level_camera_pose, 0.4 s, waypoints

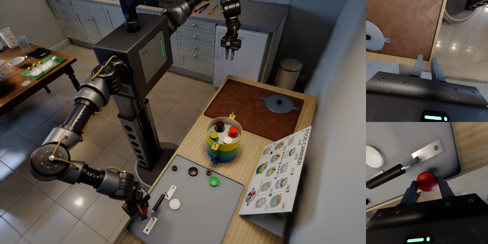R -256 956 331, 1 100 0, -67 1 -74, 51. L 234 721 1150, 0 100 0, -83 0 55, 22. Base. Camera 1013, -5 75 66, 100 7 0
R436739333501600500433501426051 L558680537500600500417500555022 B500500500

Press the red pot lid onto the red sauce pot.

R454726364500600500447500415041 L559680538
